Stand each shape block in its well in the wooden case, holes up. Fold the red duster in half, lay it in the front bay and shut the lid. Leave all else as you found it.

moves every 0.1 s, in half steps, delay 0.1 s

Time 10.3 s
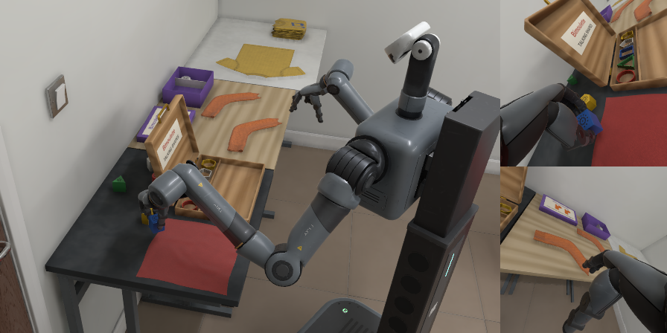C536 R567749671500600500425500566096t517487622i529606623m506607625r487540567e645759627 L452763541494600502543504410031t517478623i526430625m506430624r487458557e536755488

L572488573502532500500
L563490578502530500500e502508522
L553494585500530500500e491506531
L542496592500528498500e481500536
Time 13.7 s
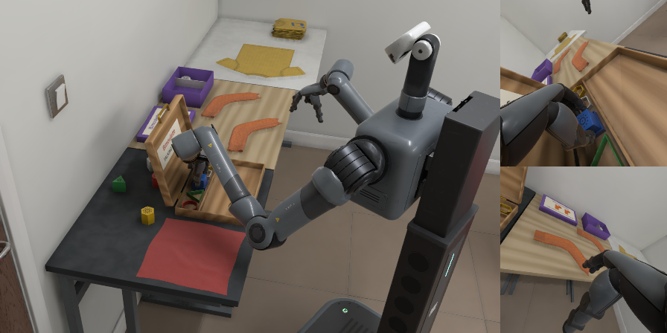C536 R567749671500600500425500566096t517487622i529606623m506607625r487540567e645759627 L475773600498600502478501402033t517479624i526429625m506429625r487458557e524751515

Lt500502500i500498500m500498500
Lt500505500i501495500m500494500r500501501
Lt500503500m500495500r500501505
Lr500501505
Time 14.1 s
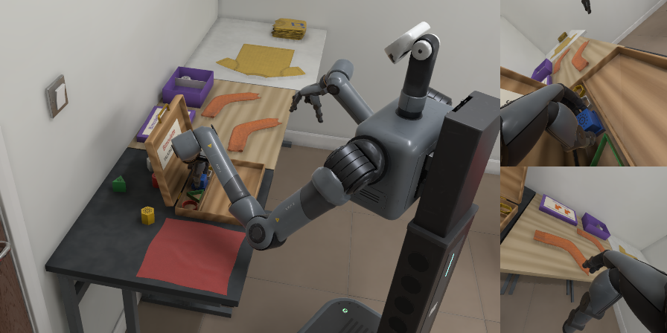C536 R567749671500600500425500566096t517487622i529606623m506607625r487540567e645759627 L475773600498600502478501402042t517483624i526425625m506425625r487458558e524751515

Lr500501506
L500496500i500499500r500501505
L500480500
L500464498500498500500t500502500i500498500m500498500r500500502
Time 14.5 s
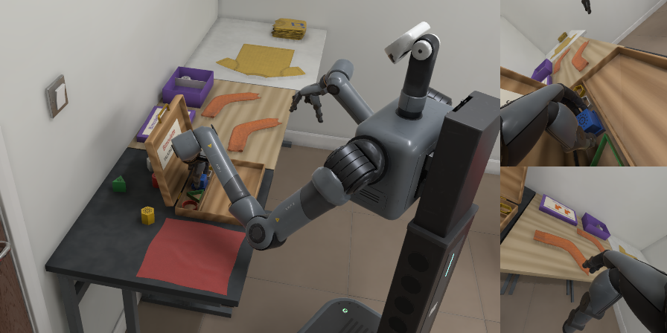C536 R567749671500600500425500566096t517487622i529606623m506607625r487540567e645759627 L475772600498600502478501402044t517484624i526423625m506423625r487460565e524751515

L499462492502492498500t500505500i500495500m500495500
L496468480506486499500
L490474453508480499500e523518470
L486476427510474499500
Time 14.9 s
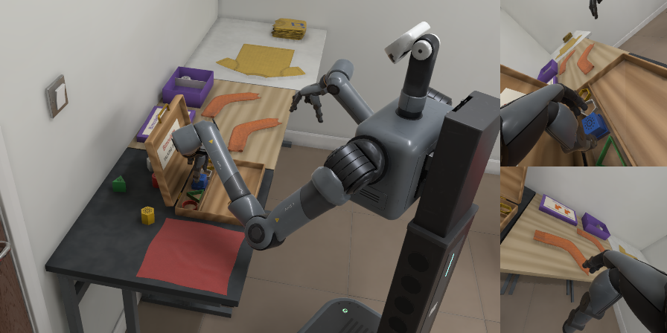C536 R567749671500600500425500566096t517487622i529606623m506607625r487540567e645759627 L474764597498600505486504401053t517488624i527419625m506418625r487460566e525752511

L484482408510474499500
L483488400510476499500
L483492400508476501500
L483492402508476501500
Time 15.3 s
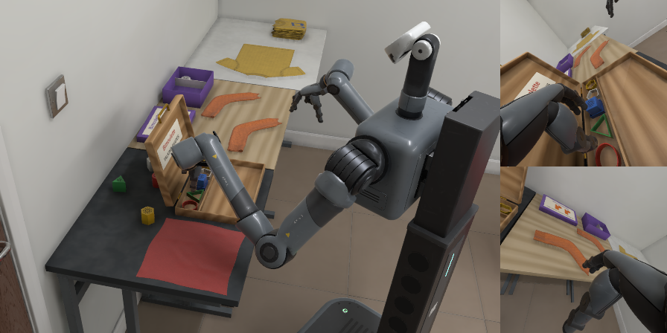C536 R567749671500600500425500566096t517487622i529606623m506607625r487540567e645759627 L471761579498599512503512401054t517488624i527418625m506418625r487460566e532756502

L478494404508476501500e538512459
L470496405506474501500e533510469
L457500418506470501500
L443504437506468499500
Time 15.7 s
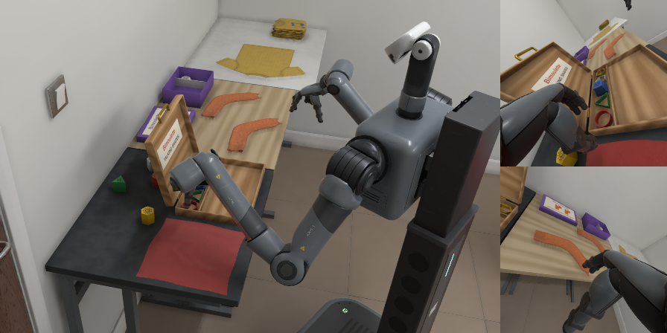C536 R567749671500600500425500566096t517487622i529606623m506607625r487540567e645759627 L464759556493598517525518405054t517488624i527418625m506418625r487460566e541759491

L427508465502466498500
L416510495500466498500
L420516521498468498500
L431520532496472500500
